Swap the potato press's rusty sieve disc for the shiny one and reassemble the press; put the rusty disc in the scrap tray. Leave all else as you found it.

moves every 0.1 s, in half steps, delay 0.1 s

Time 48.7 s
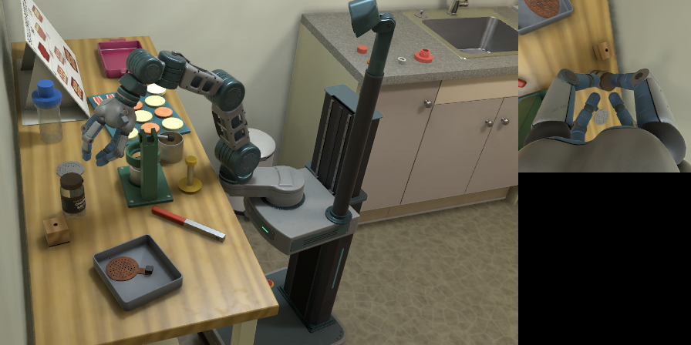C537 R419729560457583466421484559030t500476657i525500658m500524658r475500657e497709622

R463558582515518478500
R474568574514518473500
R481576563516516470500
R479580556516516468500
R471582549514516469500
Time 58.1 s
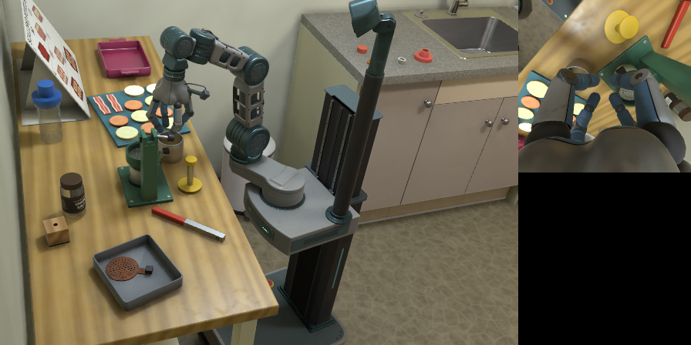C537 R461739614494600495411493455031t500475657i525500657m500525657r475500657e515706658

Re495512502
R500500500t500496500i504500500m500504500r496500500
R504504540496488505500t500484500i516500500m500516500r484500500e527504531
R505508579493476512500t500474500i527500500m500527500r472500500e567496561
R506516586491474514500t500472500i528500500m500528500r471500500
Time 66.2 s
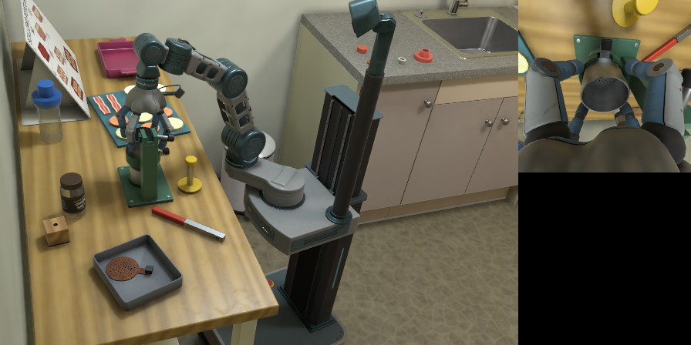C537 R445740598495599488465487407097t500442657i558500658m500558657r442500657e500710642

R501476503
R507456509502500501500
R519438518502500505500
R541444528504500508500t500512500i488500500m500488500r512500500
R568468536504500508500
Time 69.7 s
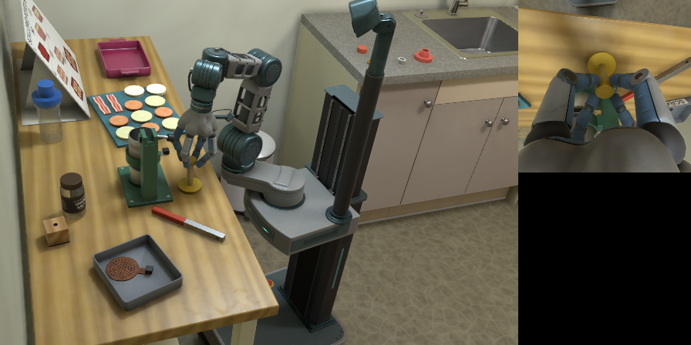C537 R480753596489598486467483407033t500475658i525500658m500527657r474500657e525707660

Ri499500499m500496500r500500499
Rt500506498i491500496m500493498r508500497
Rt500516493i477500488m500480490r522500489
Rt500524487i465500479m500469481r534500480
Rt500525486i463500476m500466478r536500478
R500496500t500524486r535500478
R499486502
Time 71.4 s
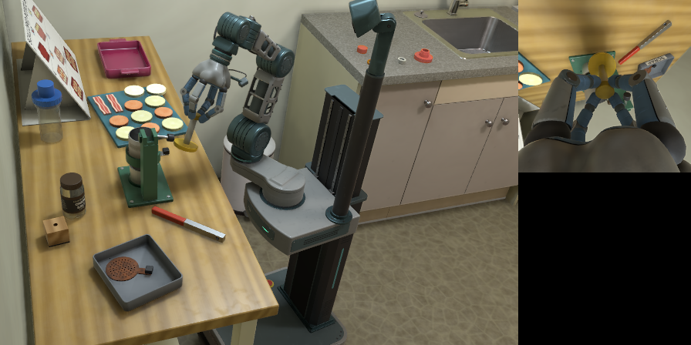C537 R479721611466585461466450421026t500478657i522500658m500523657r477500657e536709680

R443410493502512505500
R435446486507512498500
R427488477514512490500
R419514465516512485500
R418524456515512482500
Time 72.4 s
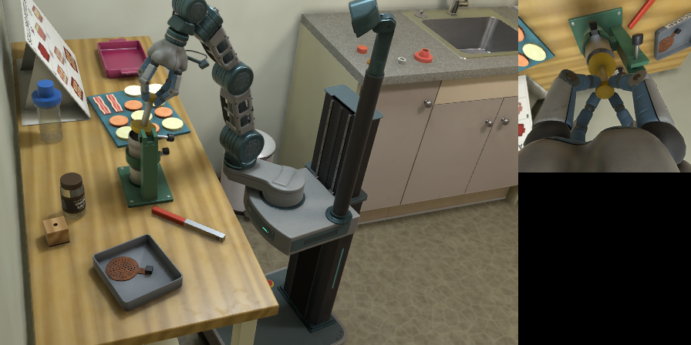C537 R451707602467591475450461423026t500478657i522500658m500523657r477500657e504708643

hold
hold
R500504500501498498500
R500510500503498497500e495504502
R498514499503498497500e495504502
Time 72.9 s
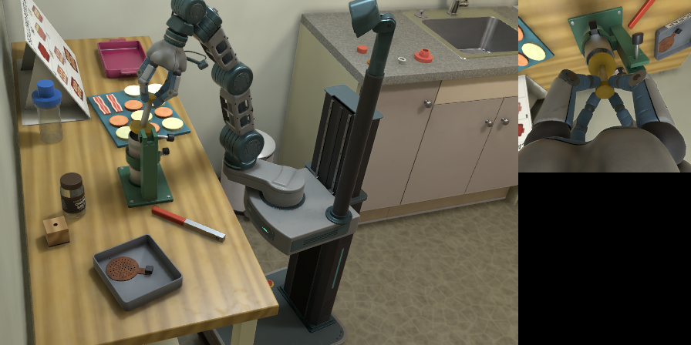C537 R450708601467591475450461423026t500478657i522500658m500523657r477500657e503708643

R497516501504500495500
R495524496505500493500
R490532492508500490500
R488536493509500488500
R488538491509500488500
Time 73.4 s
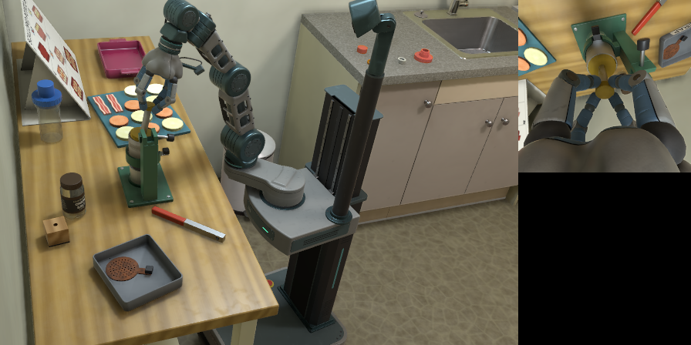C537 R449714601474594480448469420026t500478657i522500658m500523657r477500657e502709643

R488540491509500488500
R490538492509500488500
R490538492509500488500
R490536492508500490500
R491530495507500492500
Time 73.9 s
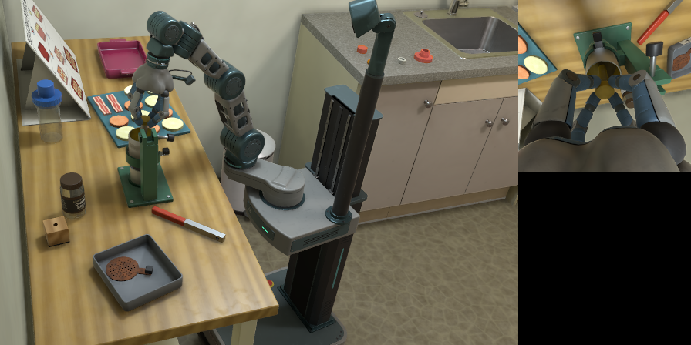C537 R447724599483598487446480418026t500478657i522500658m500523657r477500657e498710640

R493520495504500495500
hold
R501502498501500498500
hold
R500500500
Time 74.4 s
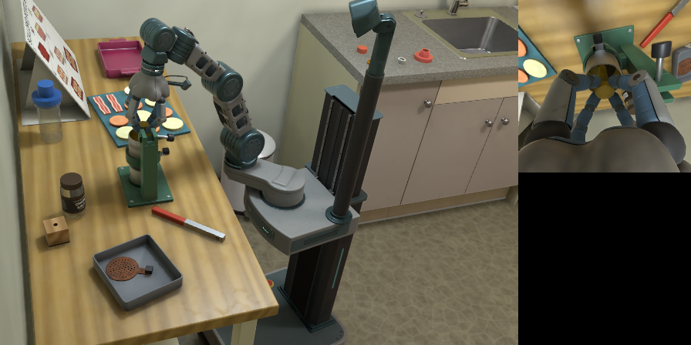C537 R445728598488599490445485418026t500478657i522500658m500523657r477500657e496711638

hold
Rt500512495i480499490m500482491r519499491
Rt500499500i499500500m500501500r499500500
Rt500498500i502500500m500502500r498500500
Rt500496500i504500500m500504500r496500500
Rt500491500i511500499m500509500r491500500
Rt500490500i512500499m500510500r491500500
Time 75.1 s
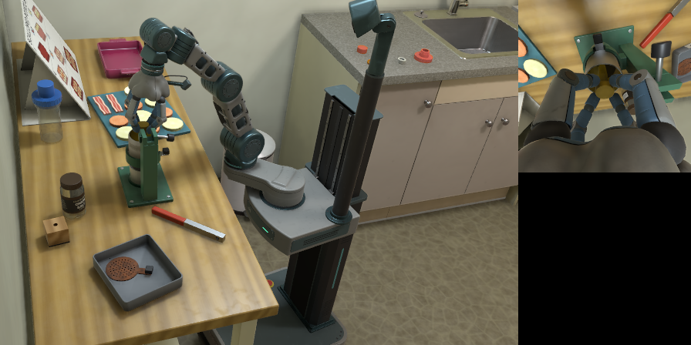C537 R445728598488599490445485418032t500475657i525500658m500526657r474500657e496711638

Rt500494500i507500499m500505500r494500500
Ri502500500r498500500
R500490500499500504500
R502472501495500509500
R518464509490502509500
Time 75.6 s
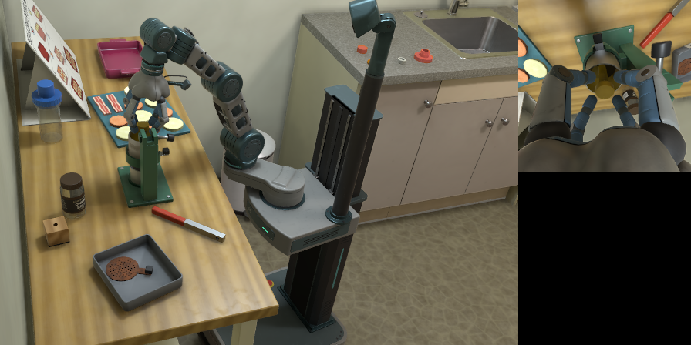C537 R445728598487599490445485418048t500466657i534500657m500534657r466500657e496711638

R542470520488508508500
R568480523486512510500t500502499i497500499m500498499r503500499
R591486515479516511500t500505499i492500498m500493498r508500498
R601486493470516510500t500501500i498500500m500498500r502500500
R599480471467516507500t500503499i495500498m500495499r505500498
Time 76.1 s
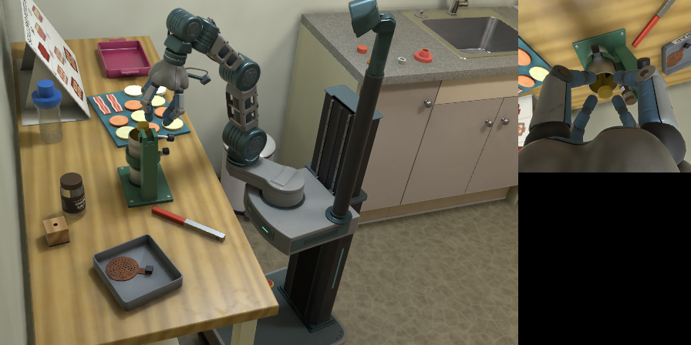C537 R455721601478596482442472423046t500467657i532500657m500533657r467500657e512706652

R591488451468514499500t500497501i504500501m500503501r496500501
R580510436471514491500m500503501
R565530435477512487500
R547542438484510485500
R533548442489510485500
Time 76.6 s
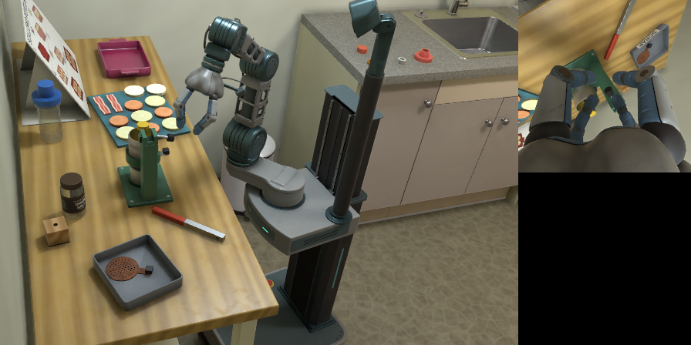C537 R479721589472588461432453444046t500467657i532500657m500532657r468500657e523706665

R523552445492510486500
R515556448496508488500
R508558452498508489500
R502566449503512486500
R500576442509514482500
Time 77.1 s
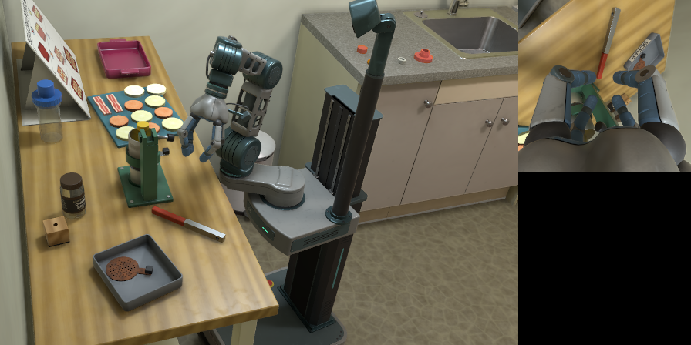C537 R484734576479588457422458453046t500467657i533500657m500532657r467500657e527709657

R502582432516516480500
R503582430522518481500
R506582432524518481500
R507580436521518484500
R502568454514516490500
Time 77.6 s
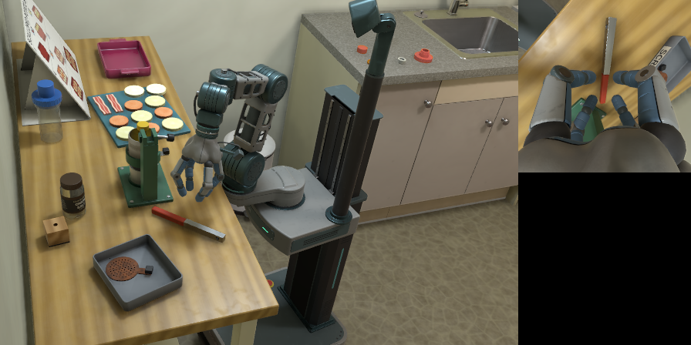C537 R486756559490596473410479461047t500467657i533500657m500532657r467500657e529708635

R500552472506512496500
R498532489503506499500
R499512497500502500500
hold
hold
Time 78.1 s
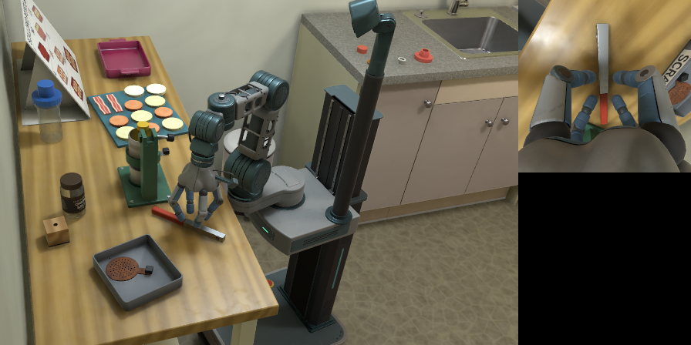C537 R486768553493598481406487468047t500467657i533500657m500532657r467500657e530707625

hold
R498514499
R499528497t500504500i496500500m500497500r504500500
R499530497500498500500t500506498i491500497m500492497r509500497
R498522499t500503500i497500500m500497500r503500500
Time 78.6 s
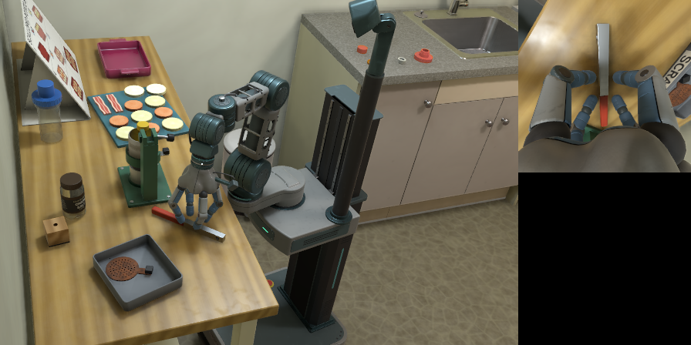C537 R486770552493598481406487467046t500467657i533500657m500532657r467500657e530707625

R497512501t500507497i490500496m500490496r510500496
Rt500498501i503500501m500503501r497500501
Rt500505498i492500497m500492497r508500497
Rt500509496i486500494m500486494r514500494
Rt500517492i475500487m500475487r525500487
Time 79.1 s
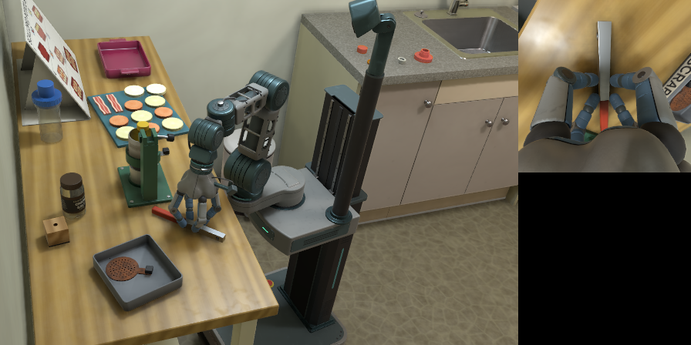C537 R485774552493598480407486467034t500473656i525500655m500526655r474500655e530707625

Rt500518490i472500483m500472483r529500482
Rt500517491m500473484r528500483
R500496500t500516492i474500484
R500484500
R504468501500502500500
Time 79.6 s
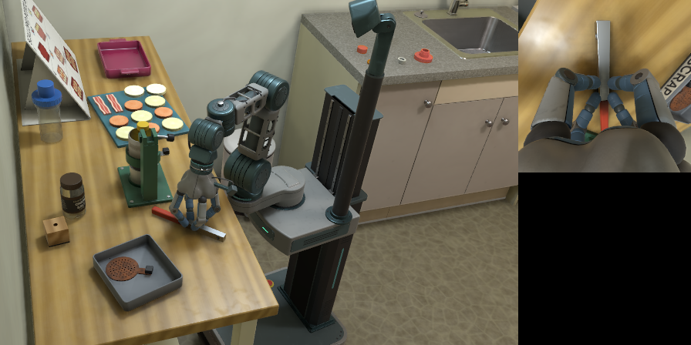C537 R485774552493598480407486467023t500478654i520500654m500521654r479500654e530707625

R515446516495510502500
R527428531490516505500
R527414548481520510500
R516410559476522512500
R504412568474524514500
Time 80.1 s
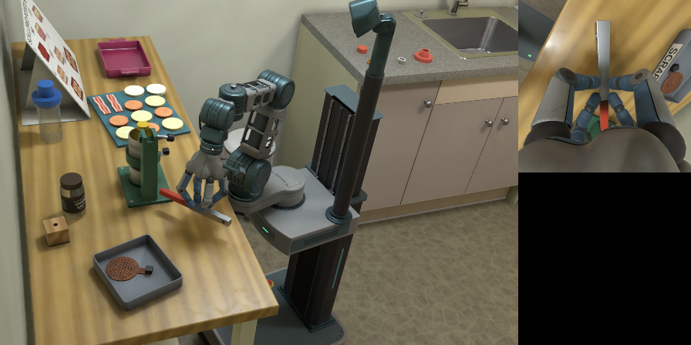C537 R489759558487596474405480477023t500478654i520500654m500521654r479500654e536711634

R495414575475524514500
R491414576481524512500
R489416575486522510500
R478414571491524507500
R468412563497524503500
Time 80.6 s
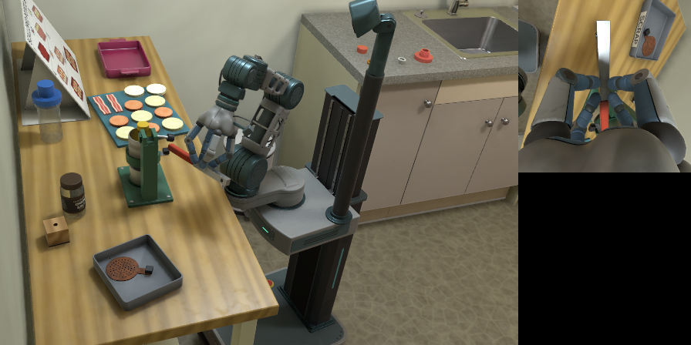C537 R488736576469587461406467502023t500478654i520500654m500520654r479500654e544719650

R455410547500524500500
R441412538501524498500
R427418535504524495500
R418432536510524491500
R411474539514526486500
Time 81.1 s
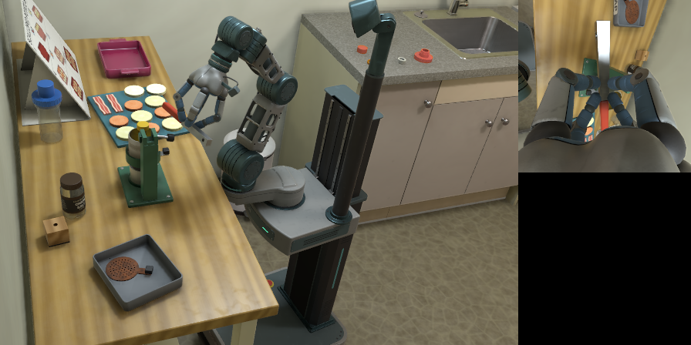C537 R478716588462586466408467521023t500478654i520500654m500520654r479500654e536711643

R405512543516526485500
R400522537515524484500
R398516526512522485500
R417512511506518489500
R445512503501512496500
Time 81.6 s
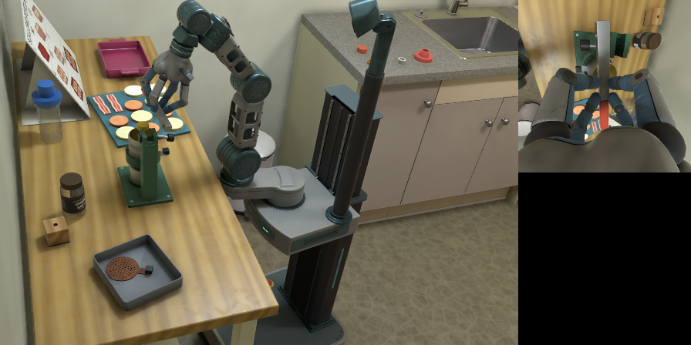C537 R453713598469594485410477538023t500478654i520500654m500520654r479500654e514706631

R476506502t500515493m499474484r528500483
hold
hold
hold
hold
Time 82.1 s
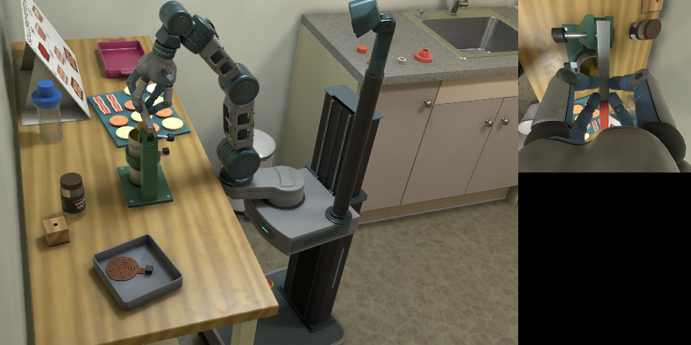C537 R445714599470595487412478543023t500478654i520500654m500520654r479500654e509706628

R500500500500502500500
R497504501501504498500
R497508501
R498510499501502496500
R500510500502500494500m499474484
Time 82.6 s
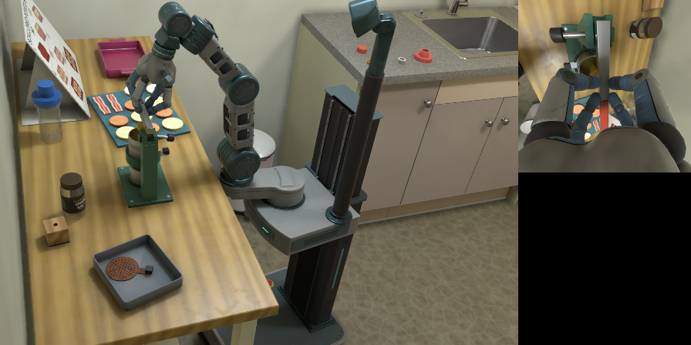C537 R445715599471595488413479544023t500478654i520500654m500520654r479500654e509706628

R498510499502500494500m499474484
R498512499501500496500m499474484
R500510500501500496500m499474484
R500510500501500496500m499474484
R498510499501500496500m498474484
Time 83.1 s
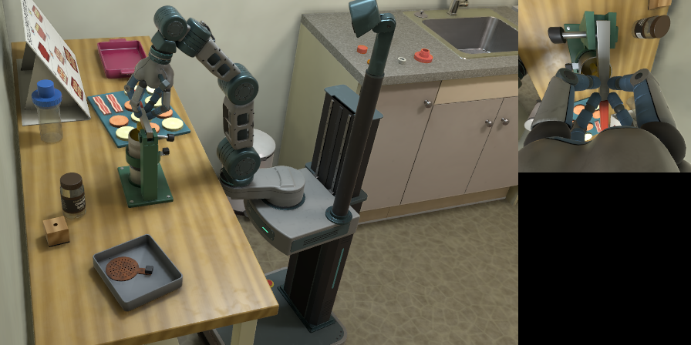C537 R445718599475596490412482544023t500478654i520500654m500520654r479500654e508706628

R500510500501500496500m498474484
R500510500501500496500m498474484
R500512500502500494500m498474484
R500510500m498474484
Rm498474484
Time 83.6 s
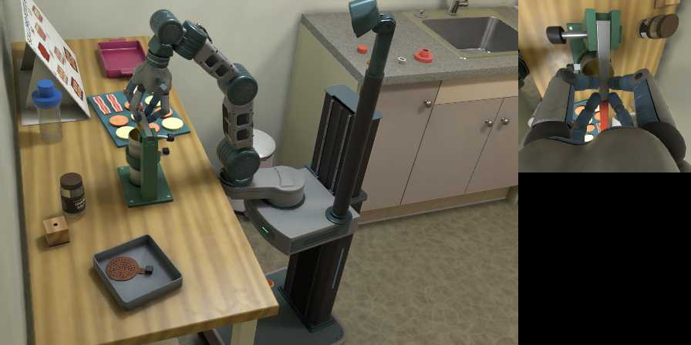C537 R445722599478597491411484543023t500478654i520500654m500520654r479500654e507706627

R500500500m498474484
Rm498474484
Rm498474484
R500500500t500513494i477501487m498476486r526501485
Rt500506497i489500494m499489494r512500494
Rt500499500i501500500m500501500r499500500
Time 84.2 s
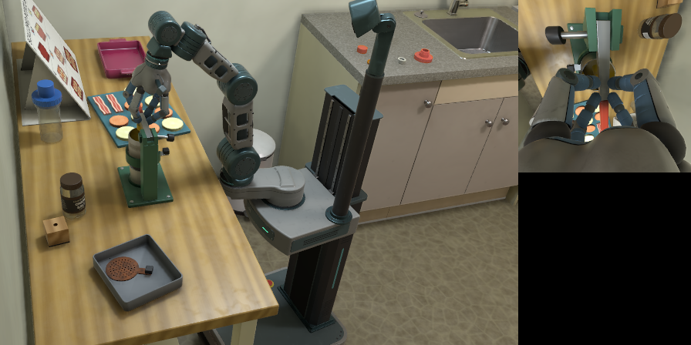C537 R445722599479597491411485543023t500478654i520500654m500520654r479500654e507706628

Rt500497500i502500500m500503500r497500500
Rt500497500i503500500m500503500r497500500
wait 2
Rt500499500m500501500r499500500
Ri501500500m500501500
R502490501499500504500
R504472501495500509500
R514458503492494516500t500498501i503500501m500502501r498500501
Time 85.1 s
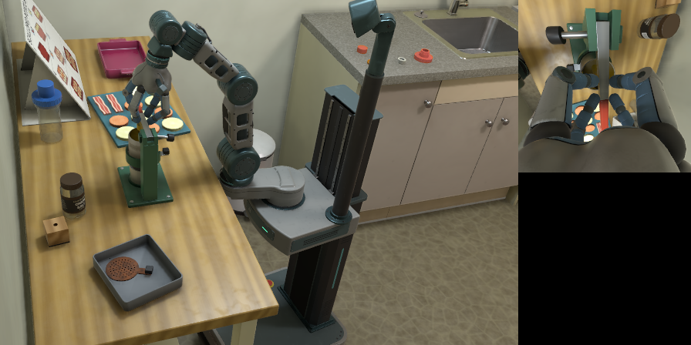C537 R445721599477597491411484544032t500474654i524500654m500525654r475500655e508706628

R527456502493484525500t500496503i505500503m500505503r496500503
R543468499493480529500t500503503i499500503m500499503r502500503
R553488496491478531500t500503500i494500499m500494499r507500498
R555508495491478531500t500504500i498500501m500498501r504500500
R559520497491478529500t500504501i497500501m500497501r503500501
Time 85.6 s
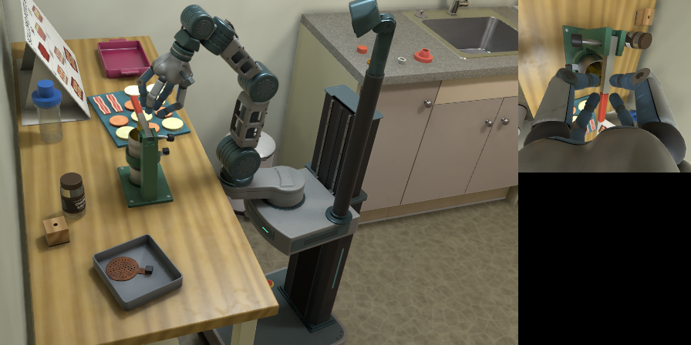C537 R453714598458588479412466532030t500475657i523500656m500524656r477500656e522706635

R564528494494476528500t500502501
R567534491495474526500t500501500i499500500m500499500r500500501
R572540491497470525500t500510496i486500494m500486494r514500494
R575544488500468522500t500502499i497500499m500497499r503500499
R569550477506468517500t500506497i491500496m500491496r510500495
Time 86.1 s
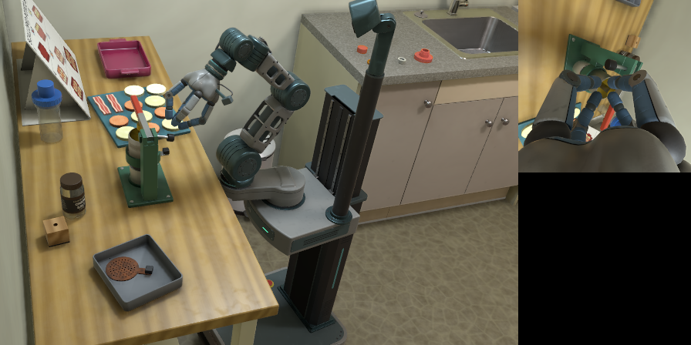C537 R470722596444574463418445514017t500482656i517500655m500517655r483500655e549719649

R553554462508468512500t500496502i506500503m500505503r494500503
R524542460510474508500m500505503
R495520474506484507500
R485506488502494505500t500498501
R491502495
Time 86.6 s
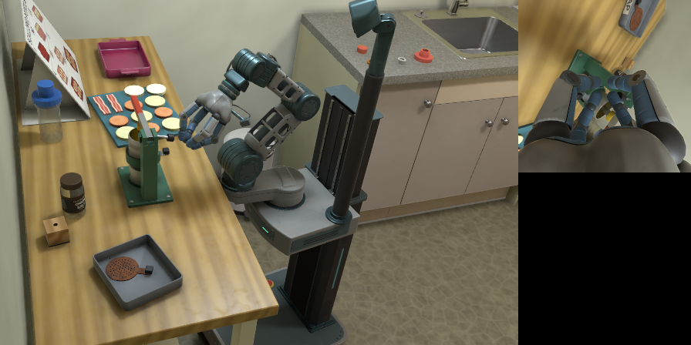C537 R477731588445571456423436493022t500479657i521500657m500521657r480500657e558729651

hold
hold
hold
hold
hold
R496500500
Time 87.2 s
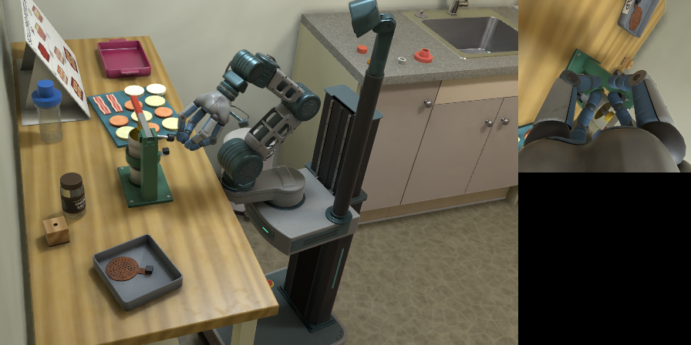C537 R477731588444571456424436493024t500479657i521500657m500521657r479500658e558728650

R492500499
R488498498
R491496496
R493494497
R493492497
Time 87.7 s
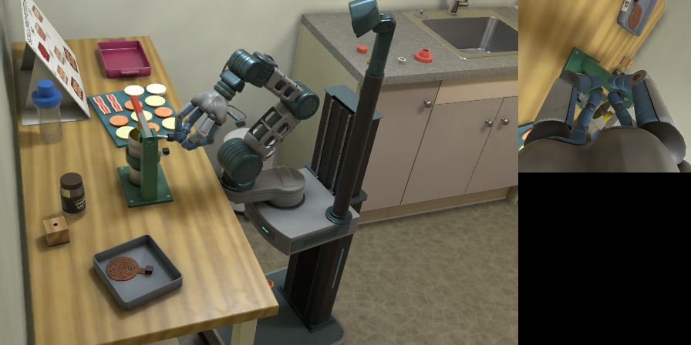C537 R475731587444571456424436493024t500478657i521500657m500521657r479500658e557727650

R493490497
R493490497
R491492496m500504501
R491494495m500505502
R489496494
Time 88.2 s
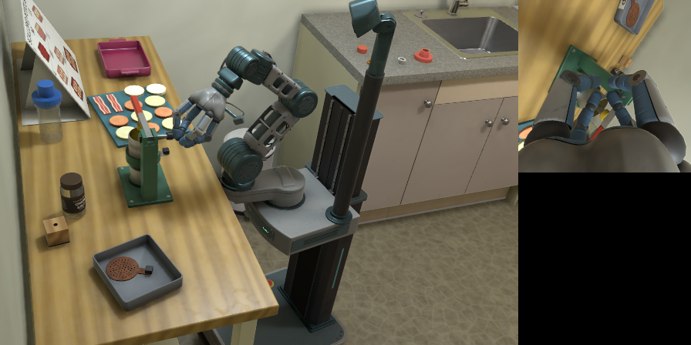C537 R473729586445571456424436493021t500479657i521500657m500518656r479500658e555725649

R489496496m500506502
R487498495m500506502
R487498495m500506502
R487500495m500506502
R487500495m500506502
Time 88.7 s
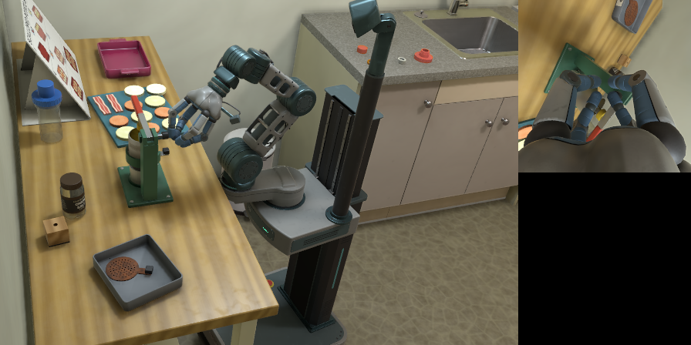C537 R471728585444571456424436493023t500479657i521500657m500521657r479500658e554723648

R487502495
R487502495m500505502
R487500495
R486500497
R487500495
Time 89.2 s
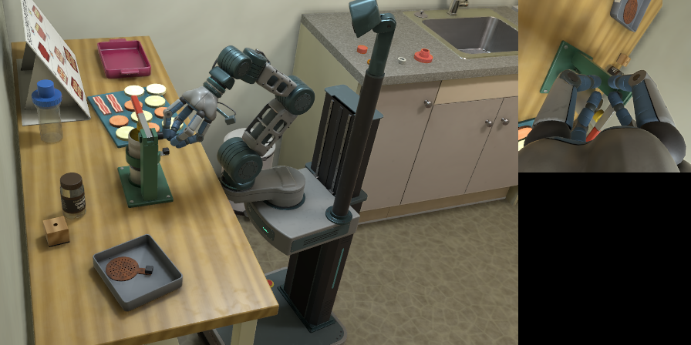C537 R468728584444571456424436493024t500479657i521500657m500522657r479500658e552721647

R491500496
Rm500507503
Rm500509504
hold
Rm500510505
R498502499m500511505
R514500503m500512505
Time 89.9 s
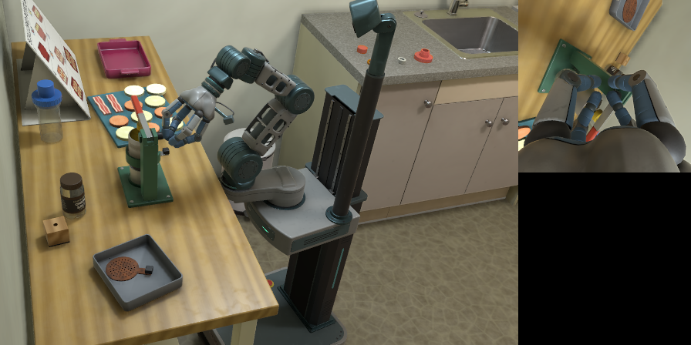C537 R467728584444570456424436493021t500478657i521500657m500518656r479500658e552721647

R533490510t500493500i507500500m500520504r493500500
R551462519t500481500i519500500m500532501r481500500
R560436523t500478500i522500500m500522498r478500500
R552420520m500509497
R540416513t500493500m500499498
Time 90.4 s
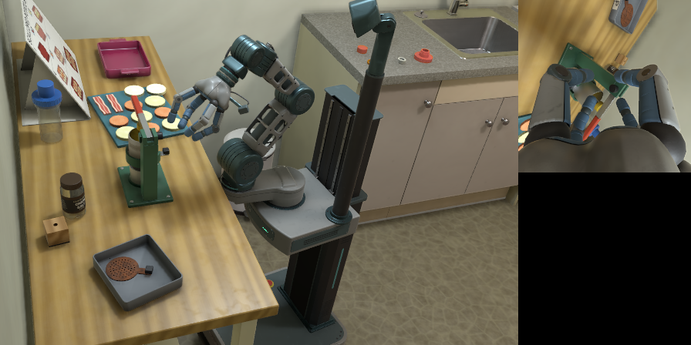C537 R477718588444570456424435494070t500459658i539500657m500548659r461500658e553723650

R526430510
R517452506m500498499e473480492
R507476503
hold
hold
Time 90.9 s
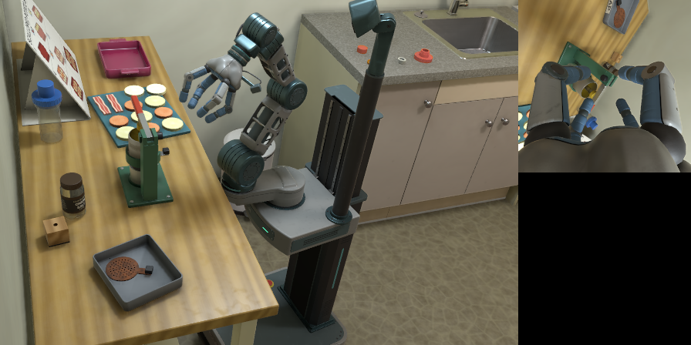C537 R482705590445571456424436493070t500456658i544500657m500545657r456500658e546718648

hold
R500500500
hold
hold
hold
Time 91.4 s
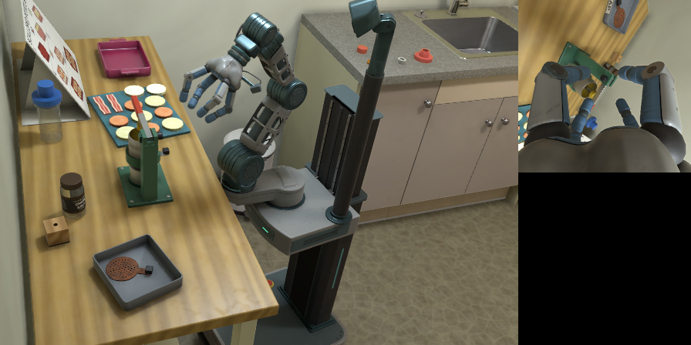C537 R482705590444571456424436493070t500456658i544500657m500545657r456500658e546718648

hold
hold
hold
hold
hold
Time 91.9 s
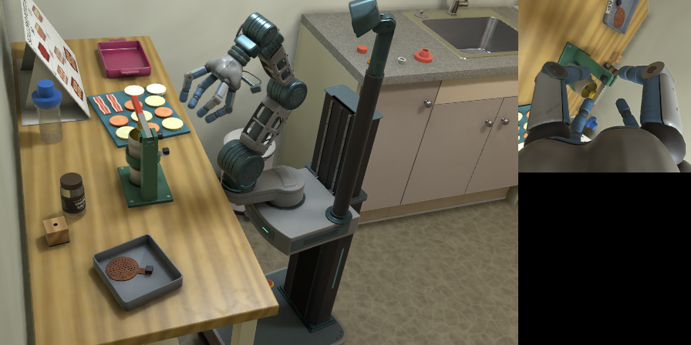C537 R482705590444571456424436493070t500456658i544500657m500545657r456500658e546718648

done
